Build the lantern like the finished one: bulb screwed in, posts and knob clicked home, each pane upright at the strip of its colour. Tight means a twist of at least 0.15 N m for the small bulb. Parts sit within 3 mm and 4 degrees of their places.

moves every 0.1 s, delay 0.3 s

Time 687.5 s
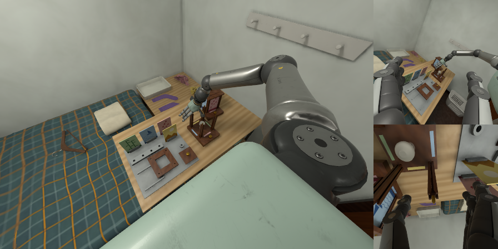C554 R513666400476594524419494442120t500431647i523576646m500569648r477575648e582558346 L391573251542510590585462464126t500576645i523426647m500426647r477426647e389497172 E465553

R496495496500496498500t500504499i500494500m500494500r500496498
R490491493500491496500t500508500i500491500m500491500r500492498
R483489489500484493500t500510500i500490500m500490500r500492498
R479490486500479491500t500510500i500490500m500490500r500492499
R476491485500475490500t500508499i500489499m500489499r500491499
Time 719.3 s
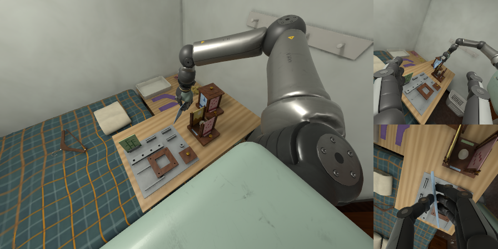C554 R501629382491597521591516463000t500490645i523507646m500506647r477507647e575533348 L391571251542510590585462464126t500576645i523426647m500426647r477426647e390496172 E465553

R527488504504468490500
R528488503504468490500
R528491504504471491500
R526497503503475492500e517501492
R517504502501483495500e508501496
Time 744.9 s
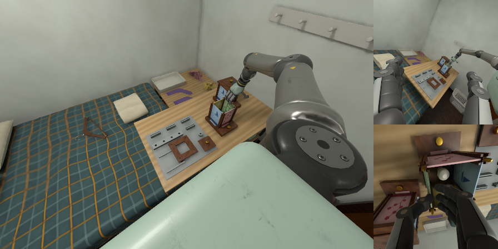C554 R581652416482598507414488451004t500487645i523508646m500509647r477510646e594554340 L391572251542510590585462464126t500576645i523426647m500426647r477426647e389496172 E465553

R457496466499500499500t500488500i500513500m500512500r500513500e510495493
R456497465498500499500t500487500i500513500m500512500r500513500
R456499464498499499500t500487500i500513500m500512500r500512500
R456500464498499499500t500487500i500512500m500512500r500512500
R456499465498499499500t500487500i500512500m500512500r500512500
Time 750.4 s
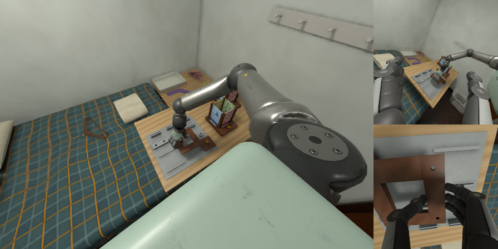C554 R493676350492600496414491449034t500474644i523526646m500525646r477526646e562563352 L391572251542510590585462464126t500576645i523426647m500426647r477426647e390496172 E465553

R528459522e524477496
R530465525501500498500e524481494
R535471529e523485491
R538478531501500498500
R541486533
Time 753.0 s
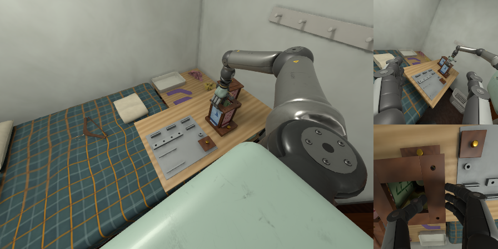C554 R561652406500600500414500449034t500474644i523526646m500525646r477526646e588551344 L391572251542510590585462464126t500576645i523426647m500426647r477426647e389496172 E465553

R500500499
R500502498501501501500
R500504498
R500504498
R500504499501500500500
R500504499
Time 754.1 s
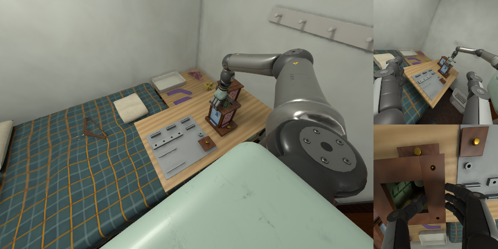C554 R561656406499600501414499449034t500474644i523525646m500525646r477526646e588553344 L391572251542510590585462464126t500576645i523426647m500426647r477426647e389496172 E465553

hold
R500498499
hold
hold
hold
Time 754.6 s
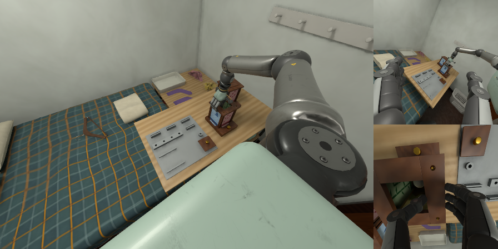C554 R561657406499600501414499449034t500474644i523525646m500525646r477526646e588553344 L391572251542510590585462464126t500576645i523426647m500426647r477426647e389497172 E465553

R500499498i500487497r500486496
hold
Rt500520493i500492498m500486496r500492498
Rt500510500i500504502m500496501r500503502
R500499499500500500500t500488506i500536503m500513504r500530504
Rt500462504i500564492m500534503r500561494
Rt500454500i500564486m500539501r500569482
Rt500460496i500541484m500532497r500544484
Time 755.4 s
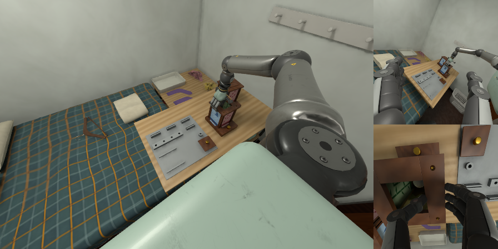C554 R561657406499600501414499449035t500473645i523528647m500527647r477528647e588553344 L391572251542510590585462464126t500576645i523426647m500426647r477426647e389496172 E465553

Ri500515491m500522496
Ri500510492r500511491
Ri500509493
R500496499t500500499m500498499
R500488499t500504499m500493499
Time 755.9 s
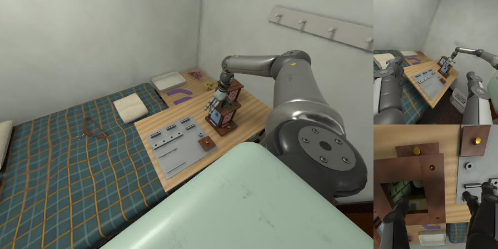C554 R561657406499600501414499449124t500428646i523594636m500570648r477595636e588553344 L391572251542510590585462464126t500576645i523426647m500426647r477426647e389497172 E465553

R499481494t500507499m500490499
R495479481501501500500t500509499m500490499
R490481467502502501500t500510500m500490500
R486487456503503501500t500509500m500489500
R484495450504504501500t500508500m500489500
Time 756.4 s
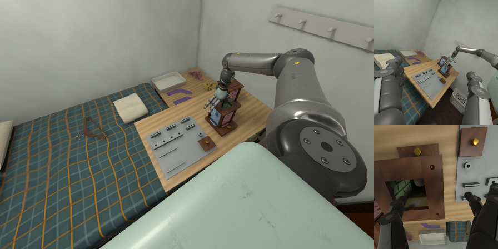C554 R560652404499600501414499449115t500431645i523602630m500565646r477602629e593551341 L391572251542510590585462464126t500576645i523426647m500426647r477426647e390496171 E465553

R483503449504504502500t500506499m500488500
R483511451503504502500t500506499m500488500
R484521454503504502500t500507500m500488501
R486531458504505502500t500508500m500488500
R489539465504505503500t500509500m500490500
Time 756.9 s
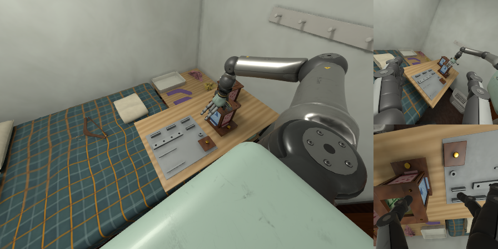C554 R552649381497600509411501455088t500443645i523602630m500549646r477602629e607552331 L391572251542510590585462464126t500576645i523426647m500426647r477426647e389497172 E465553

R491544471503504503500t500510500m500495500
R493547475503504502500t500510500m500496500e488510510
R494547480503504502500t500509500e484512512
R495543486503503502500t500509500
R497538490502502502500t500501500m500497500
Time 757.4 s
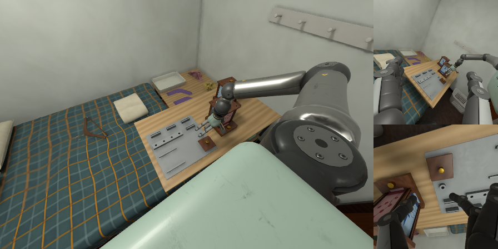C554 R545669362495599516407501463064t500453645i523602630m500535647r477602629e606557332 L391572251542510590585462464126t500576645i523426647m500426647r477426647e389497172 E465553

R498527495t500508499i500498502m500486497r500497502
R499516499501500501500t500501500i500500499m500499500r500501500
R500507500t500505500m500503500
Rt500502500
hold
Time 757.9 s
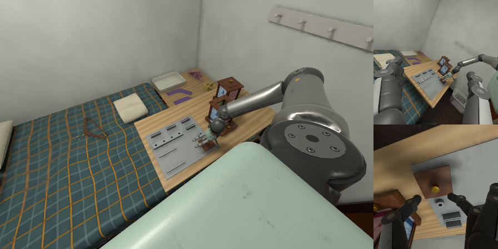C554 R542689357494598519405500468047t500462645i523602630m500527646r477601630e599564336 L391572251542510590585462464126t500576645i523426647m500426647r477426647e389497172 E465553

Ri500502498
hold
Ri500502498
R502500500i500505496
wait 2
R500508502
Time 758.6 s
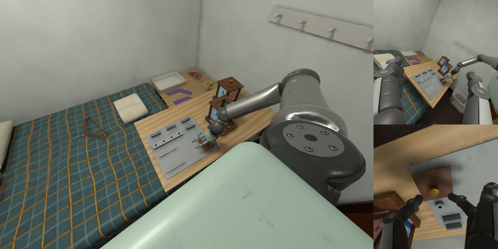C554 R542690357493598520405500467050t500465645i523597634m500533646r477603629e599564336 L391572251542510590585462464126t500576645i523426647m500426647r477426647e389497172 E465553

R499516504t500504500m500496500
R498519504501500501500t500507500m500493500
R498517504t500511500m500490500
R499510502t500512500m500489500
R500503500t500512500m500489500
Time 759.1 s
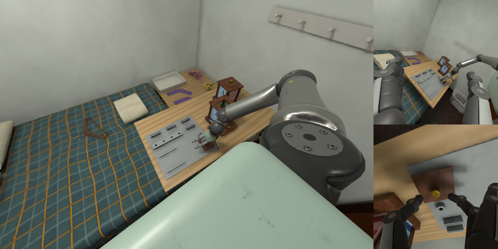C554 R542695359493598520405500467048t500466645i523601630m500532646r477603629e596567338 L391572251542510590585462464126t500576645i523426647m500426647r477426647e389497172 E465553

Rt500502500m500498500r500499501
Rt500507498i500499500m500490497r500497503
Rt500502500i500501499m500499500r500499500
Rt500505500m500497501
Rt500503499m500497499
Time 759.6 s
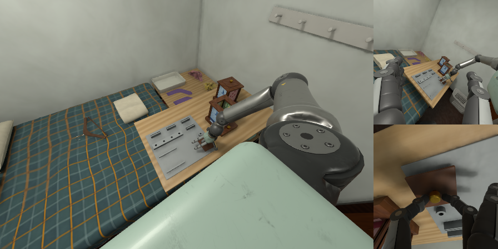C554 R541699359493598521405500468024t500478645i523602630m500520646r477603629e594569339 L391572251542510590585462464126t500576645i523426647m500426647r477426647e389497172 E465553

Rt500508497i500499500m500486495r500499500
R501498499t500513495i500496503m500478490r500497502
R501491500t500513495i500493505m500478490r500495504
R501481501t500515494i500495504m500478490r500496503
R503470504i500497502r500497502
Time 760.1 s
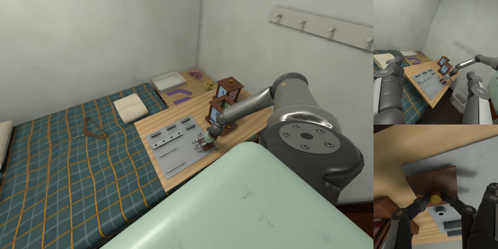C554 R541699359493598521405500468018t500481644i523599633m500517646r477597634e594569338 L391572251542510590585462464126t500576645i523426647m500426647r477426647e389497172 E465553

R506461507i500499501r500498501
R508454511
R508452513i500498501r500501499
R509450514500499499500
R509451514
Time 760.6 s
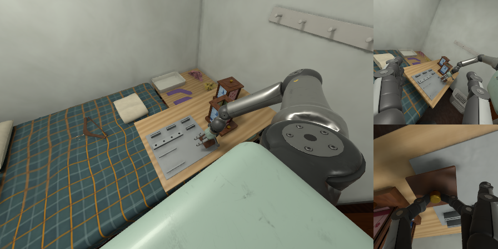C554 R543684362492597521405500467017t500481644i523590639m500516646r477587641e604561333 L391572251542510590585462464126t500576645i523426647m500426647r477426647e389497172 E465553

R510452516i500497502
R511453519499499500500i500496502
R514456524
R517461529
R521469535500500499500i500497501m500478490
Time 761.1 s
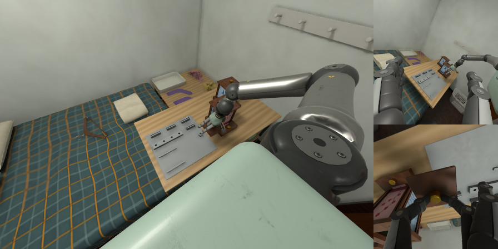C554 R548658370493598521406500466017t500481644i523587641m500516646r477584643e614554325 L391572251542510590585462464126t500576645i523426647m500426647r477426647e389497172 E465553

R523477539500499499500
R524485542i500496502
R525492544i500496502
R526498544
R525502542500499499500e484497517
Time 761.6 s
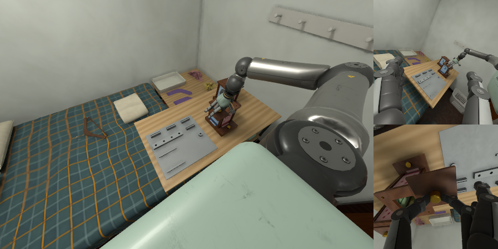C554 R559641388492598520406500465017t500481644i523581643m500516646r477584643e614552324 L391572251542510590585462464126t500576645i523426647m500426647r477426647e389497172 E465553

R522506537e480498517
R518509530e482500515
R511513516
R504512505501500500500
R501507500
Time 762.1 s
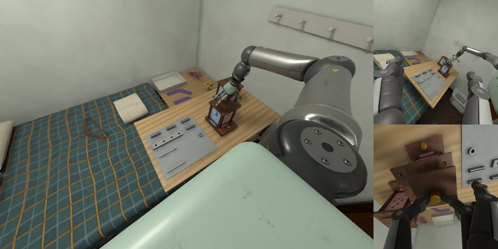C554 R572642410493598519407500464017t500481644i523578645m500516646r477584643e605552333 L391572251542510590585462464126t500576645i523426647m500426647r477426647e389497172 E465553

hold
hold
hold
hold
hold
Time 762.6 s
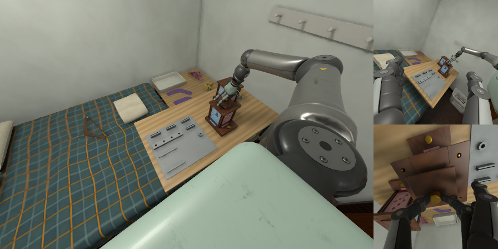C554 R574647414493598519407500463017t500481644i523578645m500516646r477584643e603553334 L391572251542510590585462464126t500576645i523426647m500426647r477426647e389497172 E465553

hold
R500498498
hold
R500498498
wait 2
R500500498503500499500
R499501498508500499500
R499502497509500499500
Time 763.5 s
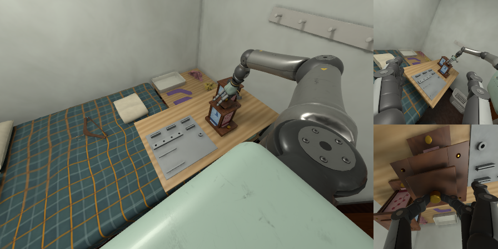C554 R574647413493598519407500464017t500481644i523578645m500516646r477584643e604553334 L391572251542510590585462464126t500576645i523426647m500426647r477426647e389497172 E465553

R499502498
R499502497
R499501496
R499500494
R500499494
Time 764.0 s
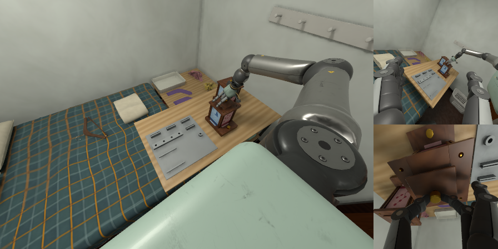C554 R574648414494596529407505464017t500481644i523578645m500516646r477584643e607553331 L391572251542510590585462464126t500576645i523426647m500426647r477426647e389497172 E465553

R500500496
R500502497499500500500
R500503499497500501500
R500504500495499501500
R500504501494499501500
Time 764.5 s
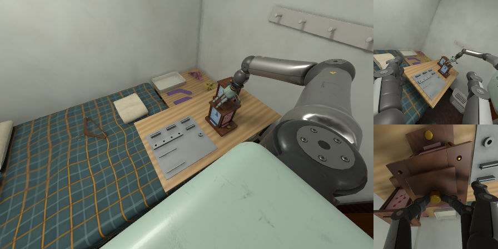C554 R573649412494596528407505464017t500481644i523578645m500516645r477584643e608554330 L391572251542510590585462464126t500576645i523426647m500426647r477426647e389497172 E465553

R500503502495500501500
R500502501497500501500
R500501500
hold
hold
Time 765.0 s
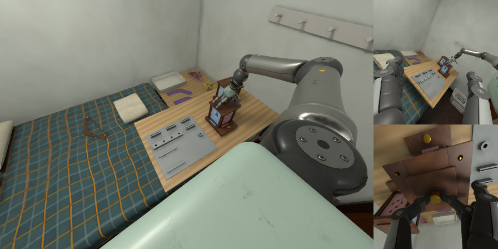C554 R574651413492598520407500463017t500481644i523578645m500516645r477584643e603554334 L391572251542510590585462464126t500576645i523426647m500426647r477426647e389497172 E465553

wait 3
Re498507501
Re500510499
hold
Re500510499
hold
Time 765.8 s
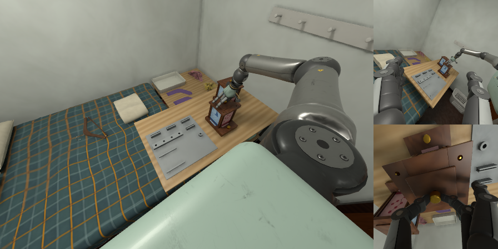C554 R574651414492598520407500463017t500481644i523578645m500516645r477584643e603556334 L391572251542510590585462464126t500576645i523426647m500426647r477426647e389497172 E465553

R500502498499500500500e498510500
Re498511500
hold
Re499509499
Re499512498
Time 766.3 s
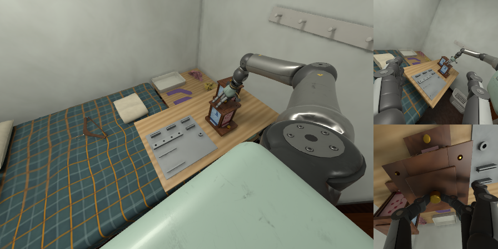C554 R574651414492598519407499463017t500481644i523578645m500516645r477584643e604560334 L391572251542510590585462464126t500576645i523426647m500426647r477426647e389496172 E465553

Rt500509497m500486494r500503498
R500501498t500501499m500497499r500501500
R500500498t500499500m500501500
hold
R501498499t500499500m500501500
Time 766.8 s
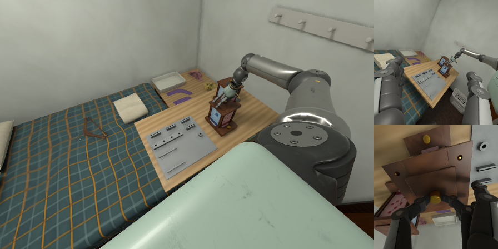C554 R574651414492598520407500463017t500481644i523578645m500516645r477584643e604563333 L391572251542510590585462464126t500576645i523426647m500426647r477426647e389497172 E465553

R501491498m500501500r500499501
R500482495t500496500i500504498m500505500r500503498
R498473489t500491500i500513493m500509500r500510494
R496467482t500489501i500516491m500512501r500511492
R494465474t500487501i500515491m500513501r500509494
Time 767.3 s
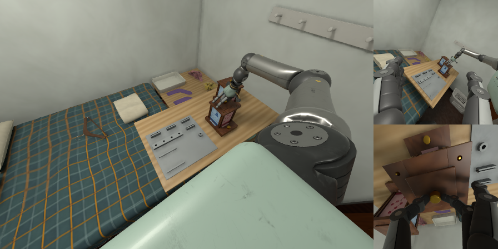C554 R574649413492598519407500463022t500478644i523578645m500518646r477585643e605562332 L391572251542510590585462464126t500576645i523426647m500426647r477426647e389497172 E465553

R491465468t500487500i500511492m500513500r500511491
R489467466t500487500i500508493m500513500
R488469467t500490500m500511500
R490473471499500499500t500493500r500506495
R492479476i500502498r500506495
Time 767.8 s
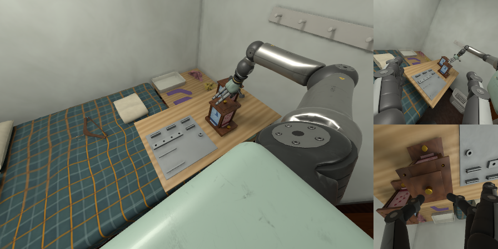C554 R570632401492598520407500463052t500464645i523597634m500534647r477594636e614553324 L391572251542510590585462464126t500576645i523426647m500426647r477426647e389497172 E465553

R494485483i500503498r500506495
R496491488
R499495494r500503497
Ri500504497
R500499499i500504497
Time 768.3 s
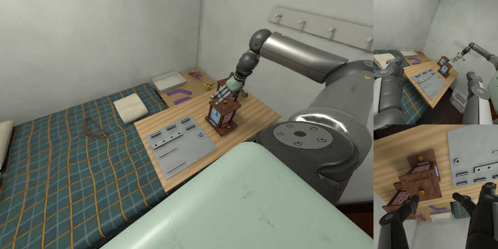C554 R565620388493598519407501463069t500456645i523596635m500543647r477600631e617549320 L391572251542510590585462464126t500576645i523426647m500426647r477426647e389497172 E465553

Ri500504496r500503497
Ri500503497
Ri500504497
Ri500503498
Ri500504496
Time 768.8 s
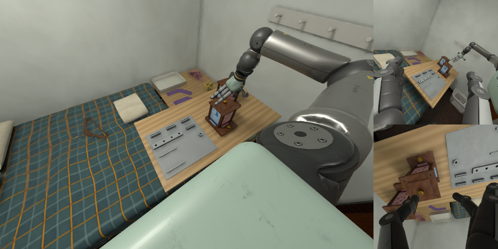C554 R565620387493598519407500463069t500456645i523599632m500543647r477600631e617549320 L391572251542510590585462464126t500576645i523426647m500426647r477426647e389497172 E465553

Ri500501499
Ri500502498
hold
hold
hold
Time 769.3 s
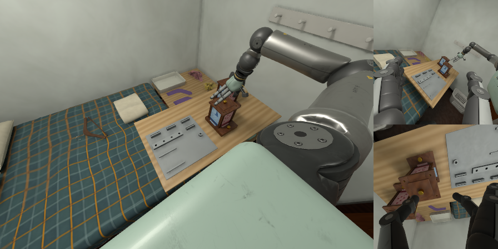C554 R565620387493598519407500463069t500456645i523600631m500543647r477600631e617549320 L391572251542510590585462464126t500576645i523426647m500426647r477426647e389497172 E465553

hold
hold
hold
hold
hold
